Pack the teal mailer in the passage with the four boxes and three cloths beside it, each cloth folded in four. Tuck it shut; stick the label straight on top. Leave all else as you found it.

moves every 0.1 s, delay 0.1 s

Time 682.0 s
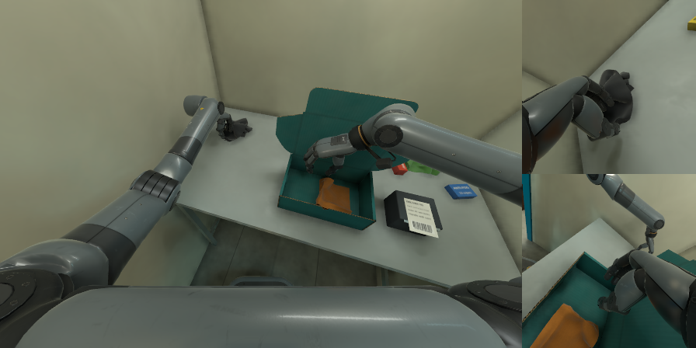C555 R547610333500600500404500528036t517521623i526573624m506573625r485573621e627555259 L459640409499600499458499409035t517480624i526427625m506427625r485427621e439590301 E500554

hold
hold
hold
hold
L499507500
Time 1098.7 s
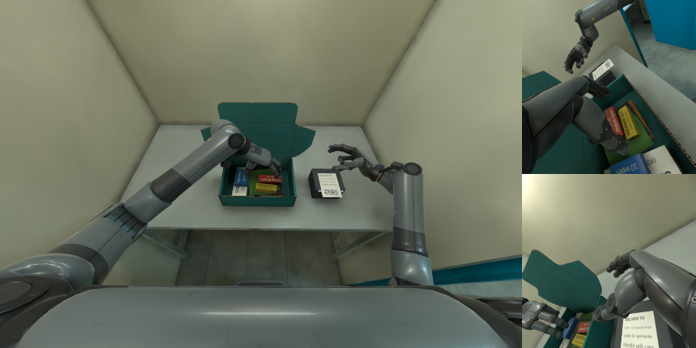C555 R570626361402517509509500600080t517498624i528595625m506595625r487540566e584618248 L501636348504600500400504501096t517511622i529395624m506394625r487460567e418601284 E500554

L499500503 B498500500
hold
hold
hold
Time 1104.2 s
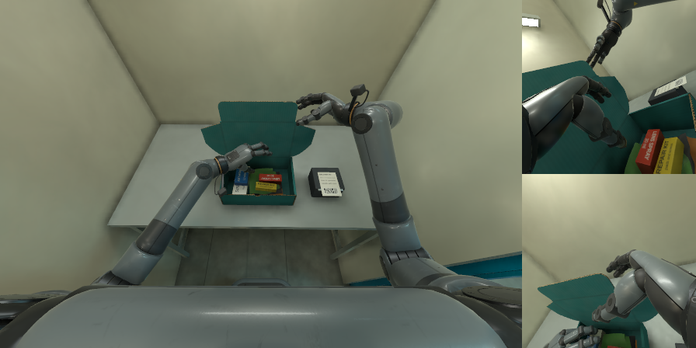C555 R531584372413547513514500599080t517498624i528595625m506595625r487540566e585612266 L499628357560569539442572462079t517500625i528404625m506405625r487459566e419617250 E500554

R480501499 L501495512503491488500t499503499m500499500r500500501
R487500499 L502494514503491489500t500499500i500501500m500502500
L503494515503491489500t500502499i500501499m500499500
L504493515504491488500
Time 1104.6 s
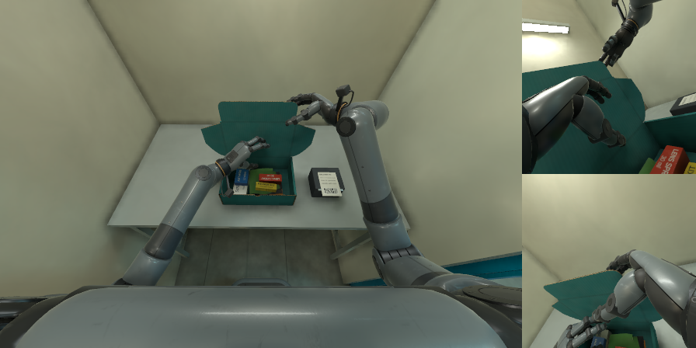C555 R524584371413547513514500599080t517499624i528595625m506595625r487540566e582613267 L500625362565556551461582459078t517500624i528405625m506406625r487460567e426620247 E500554

L504494514504492489500i500499500e520504500
L502497509502495493500e510502501
L500498503e503501501
hold
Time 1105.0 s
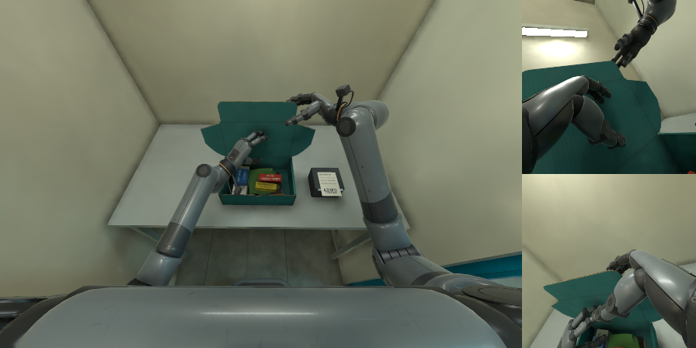C555 R524584371413547513514500599080t517499624i528595625m506595625r487540566e581613267 L501623367567545559476588460079t517501623i528405625m506405625r487460567e433622247 E500554

hold
R500500496 L500500502
R500500492 L501500504e495498506
R500500489501500498500 L501500503e494498505
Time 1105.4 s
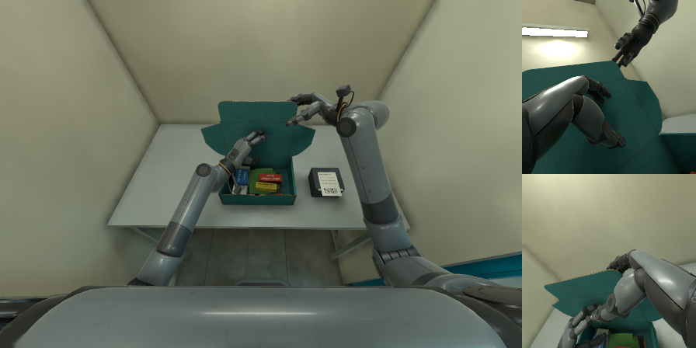C555 R524584370413547513514500599080t517499624i528595625m506595625r487540566e581613267 L501623368567545559476588460079t517501623i528405625m506405625r487460567e433622247 E500554

R499500488503500496500
R498501487504500495500
R498502486503500495500
R499503487503500495500i500499500m500498499
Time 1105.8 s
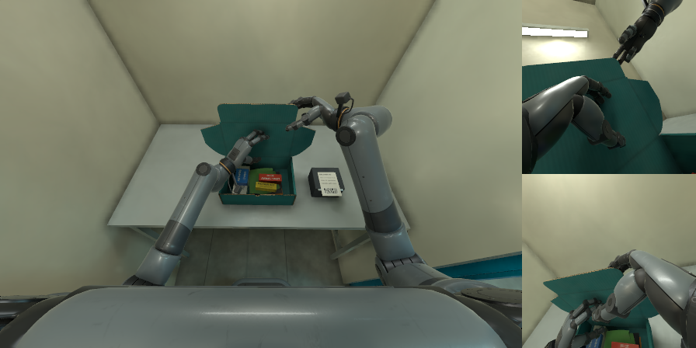C555 R524584365415551515515495599081t517499624i528596625m506597625r487540566e582614263 L501623368567545559476588460079t517501623i528405625m506406624r487460567e432621249 E500554

R499505488503500495500 Lm500498500
R499507489503500495500m500497499
R499508489502500495500 Lm500497500
R499509489502499495500i500499500m500496500
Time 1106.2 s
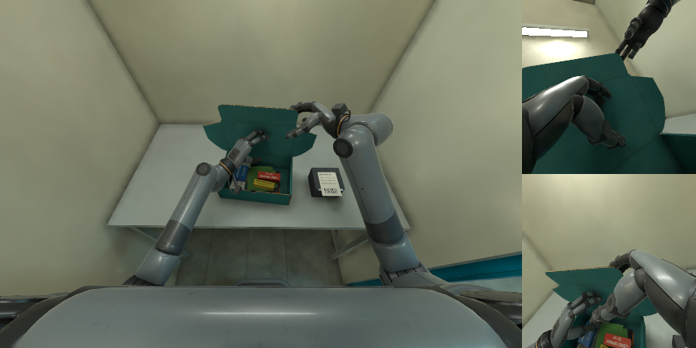C555 R524587360420557518514489598081t517498624i528595625m506597624r487540566e584616258 L501623368567545559476588460079t517501623i528405625m506407624r487460567e432621249 E500554

R499510490502499495500
R499507494m500495501 Lm500496501
Ri500498500
Rm500495501 Lm500495500
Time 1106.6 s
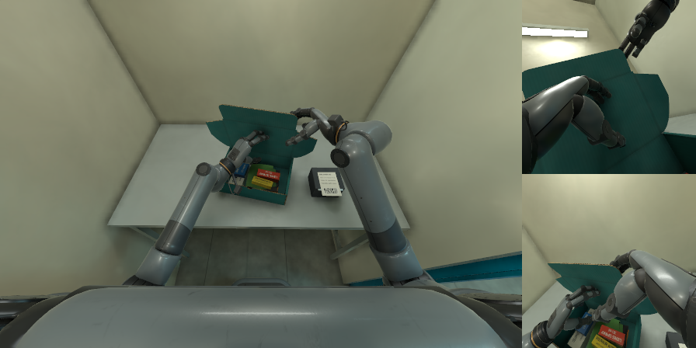C555 R524589357423560519513486598081t517498624i528596624m506597624r487540566e585616254 L501623368567545559476588460079t517501623i528405625m506407625r487460567e432621249 E500554

Lm500495500
Rm500495501
Ri500498501 Lm500494500
hold
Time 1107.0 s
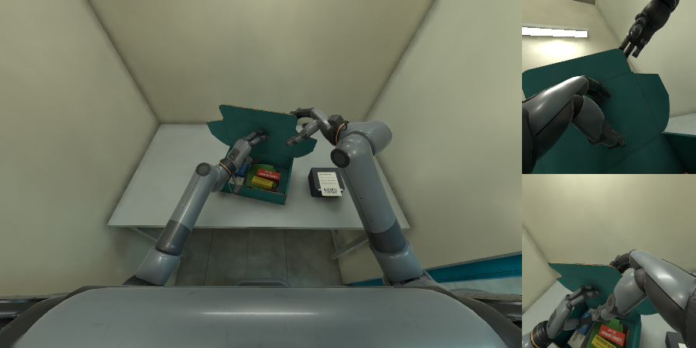C555 R524589357423560519513486598080t517498624i528595624m506596625r487540566e585616254 L501623368567545559476588460079t517501623i528405625m506406625r487460567e432621249 E500554

Rm500495500
R500501503500500500500t500504500i500499500m500499500 Lm500494499
R501501508502502501500i500501500m500500499
R502500513504503503500t500508500m500501500
R502499515505503504500t500511500
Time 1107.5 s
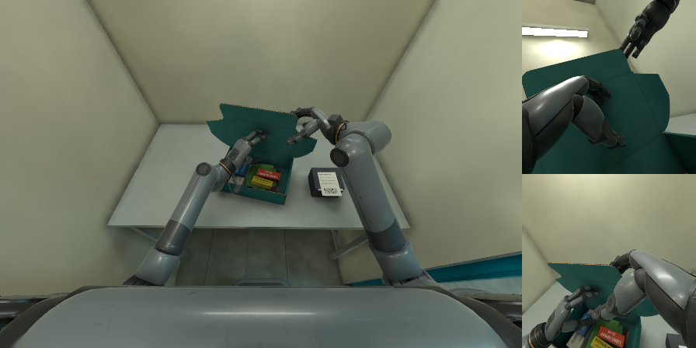C555 R524589359423560521514484598077t517501624i528595625m506595625r487540566e584616254 L501623368567545559476588460081t517501623i528405625m506403624r487460567e432621249 E500554

R502498515506503504500t500511500 L500500500m500503500
R502498515506504503500t500510500i500501500 Lm500504500
R502498513505504503500t500510500
Rt500509500
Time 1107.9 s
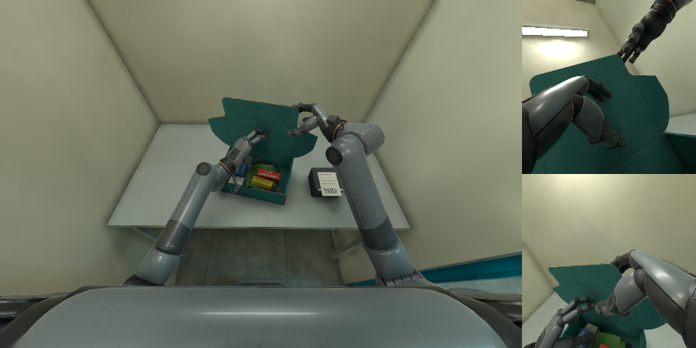C555 R525589365421553529520477595067t517513624i528596625m506596625r487540566e581618254 L501623369567545559476588460081t517501623i528405625m506403624r487460567e432621249 E500554

Rt500508500
Rt500499499i500497500m500497500
Rt500496500i500499500m500499500
R500500500t500501500i499495500m500494500
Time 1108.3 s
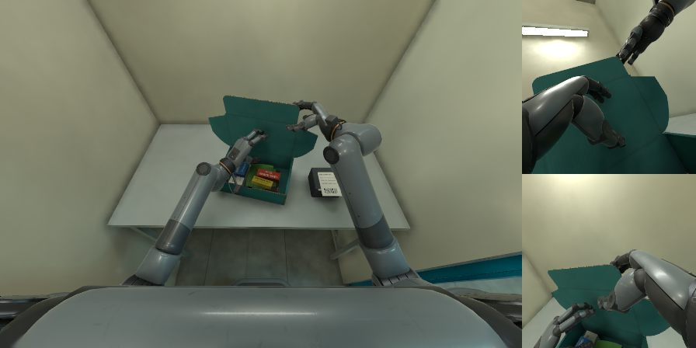C555 R525588367420551532522475594058t517522624i528596625m506596625r487540566e580618255 L501623369567545559476588460080t517501623i528405625m506404624r487460567e432621249 E500554

Rt500501500i499490500m500489500
Rt500501500i499489500m500488500
Rt500501500i499489500m500488500
Ri500504500m500488500
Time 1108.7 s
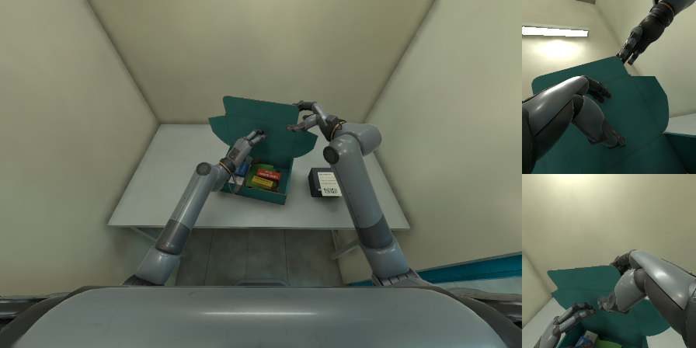C555 R525588367420551532522476594049t517520624i527587625m506585625r487540566e580618255 L501623369567545559476588460080t517501623i528405625m506404624r487460567e432621249 E500554

Rm500488500
Rt500502500m500501500
Rt500502500
Rt500503499i500497500m500497499
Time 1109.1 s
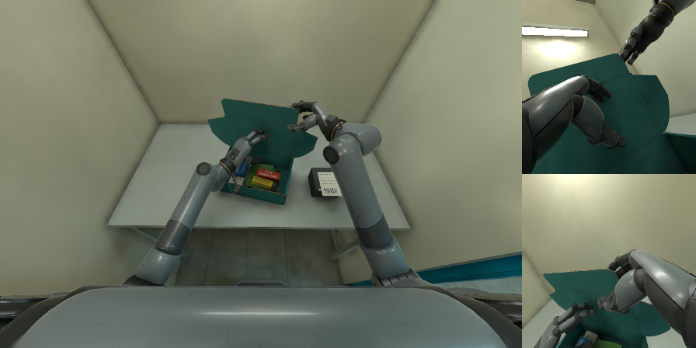C555 R525588367420551532522475594044t517521624i528591625m506574625r487540566e580618255 L501623369567545559476588460080t517501623i528405625m506404624r487460567e432621249 E500554

Rt501510498i499493500m500490498r500500497
Rt501515496i499490500m500486497
Rr500500497
Rt500511497i499492499m500491498r500500497
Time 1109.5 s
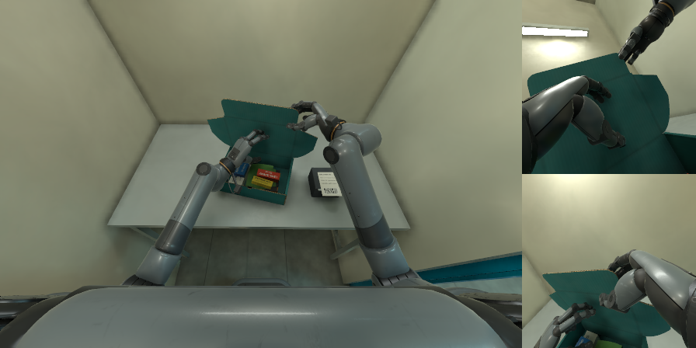C555 R525588367420551532522476594030t518530622i527584625m506570624r487541564e580618255 L501623369567545559476588460080t517501623i528405625m506404624r487460567e432621249 E500554

Rt500507499i500494500m500492499r500500497
Rt500506499i500494499m500493499
R502499505498500501500t500499501i500498500m500499500
R503498514494500502500t499491503i500496500m500503501r500500503
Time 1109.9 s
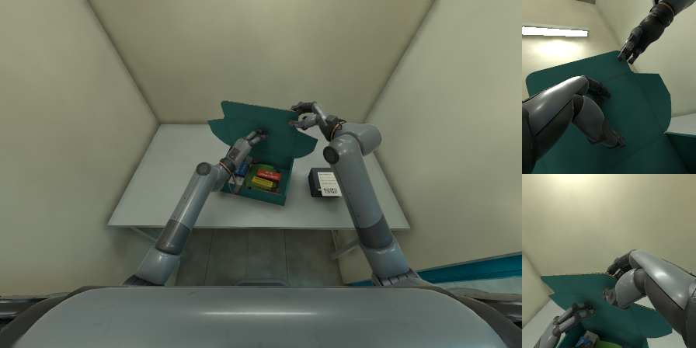C555 R525588367420551532522476594011t518542619i526576625m506562622r487541561e579618255 L501623369567545559476588460080t517501623i528405625m506404624r487460567e432621249 E500554

R505497520491500502500t499479504i500500501m500513502r500500505
R505497520490500502500t499473503i501506500m500517502r500500505
R504498514493500501500t500474502i501513500m500521501r500500503
Rt500477501i502516500m500520501
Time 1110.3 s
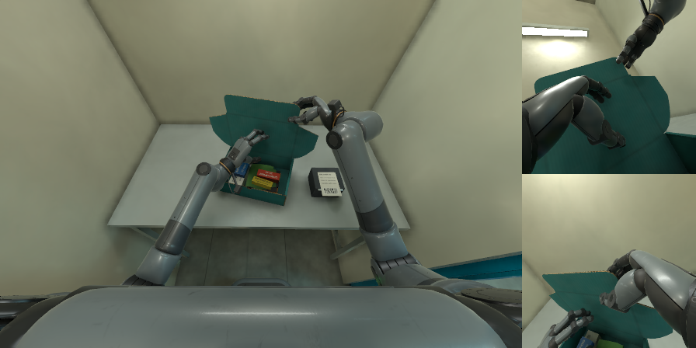C555 R526588374419552526522487597033t517524623i526576625m506572624r487540565e580615264 L501623369567545559476588460080t517501623i528405625m506404624r487460567e432621249 E500554

Rt500480500i502516500m500519500r500500501
Ri501512500
hold
Rt500499500i500499500m500499500
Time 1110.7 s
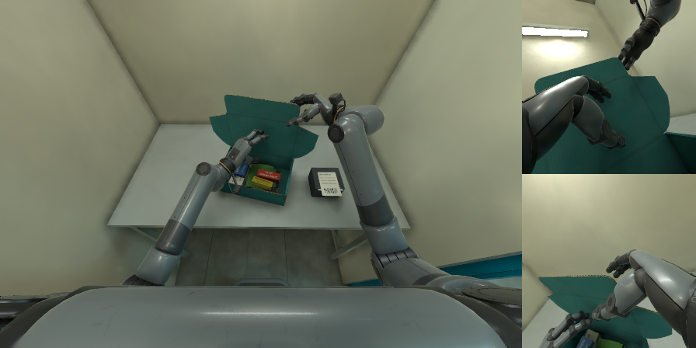C555 R527587376419553524522489597081t517498624i528595625m506596625r487540567e581614266 L501623369567545559476588460080t517501623i528405625m506404624r487460567e432621249 E500554

Rt500504500i500496500m500495500
R500499500i500496500
Rt500504500i500496500m500495500
Rt500504500i500496500m500495500
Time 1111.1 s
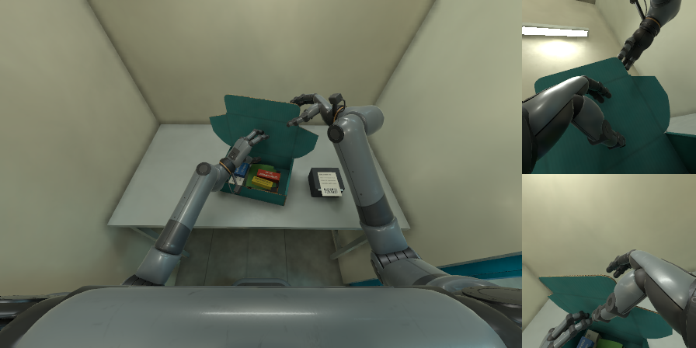C555 R527587376419553524522489597077t517499624i528593625m506593625r487540567e581614266 L501623369567545559476588460080t517501623i528405625m506404624r487460567e432621249 E500554

Rt500504500i500496500m500495500
Rt500504500i500496500m500495500
Rt500504500i500496500m500495500
Rt500504500i500496500m500495500
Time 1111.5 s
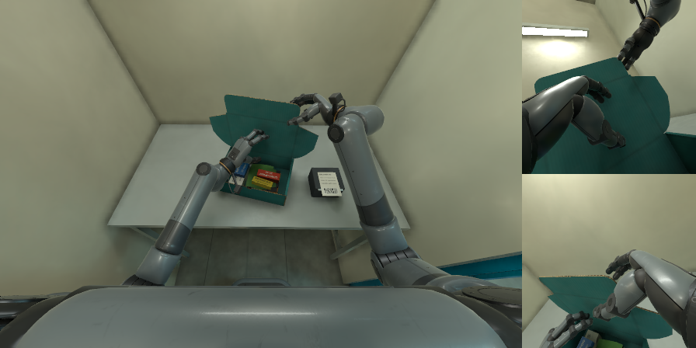C555 R527587376419553525522489597068t517504624i527589625m506587625r487540567e581614266 L501623369567545559476588460080t517501623i528405625m506404624r487460567e432621249 E500554

Rt500504500i500496500m500495500
Rt500504500i500495500m500495500
Rt500504500i500495500m500495500
Rt500504500i500495500m500495500
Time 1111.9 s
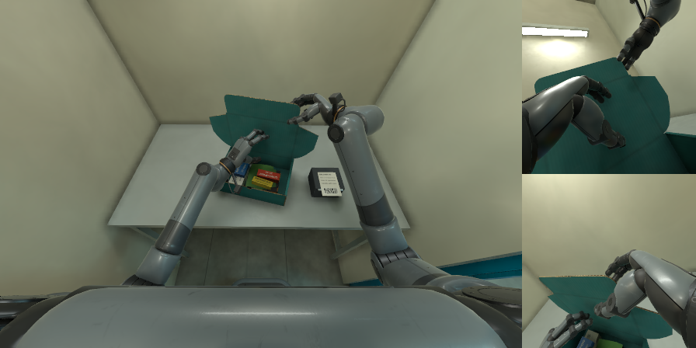C555 R527587376419553525522489597058t517508624i527584625m506581625r487540567e581614266 L501623369567545559476588460080t517501623i528405625m506404624r487460567e432621249 E500554

Rt500504500i500495500m500495500
Rt500504500i500495500m500495500
Rt500504500i500495500m500495500
Rt499504500i500495500m500495500
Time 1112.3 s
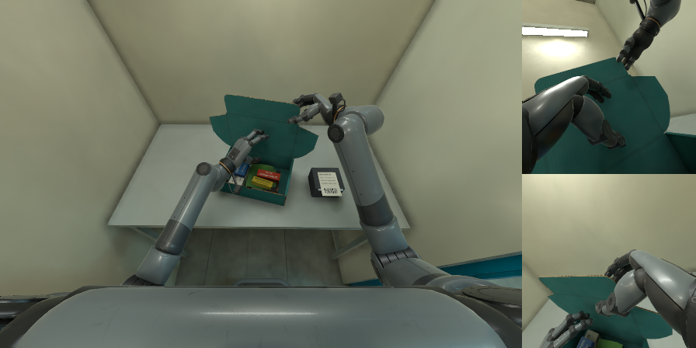C555 R527587376419553525522489597047t517513624i526578625m506575625r487540567e581614266 L501623369567545559476588460080t517501623i528405625m506404624r487460567e432621249 E500554

Rt499504500i499495500m500495500
Rt500505500i499494500m500495500
Rt500505500i499494500m500495500
Rt500505500i499494500m500495500
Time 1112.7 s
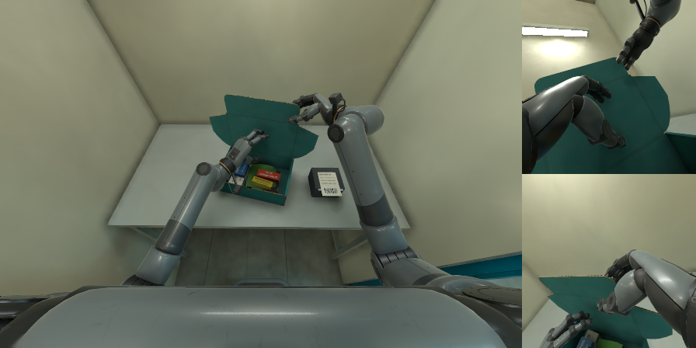C555 R527587376419553525522489597036t517518624i526571625m506569625r487540567e581614266 L501623369567545559476588460080t517501623i528405625m506404624r487460567e432621249 E500554

Rt500505500i499494500m500495500
Rt500506500i499494500m500495500
Rt500506500i499494500m500494500
Rt500506500i499494500m500494500
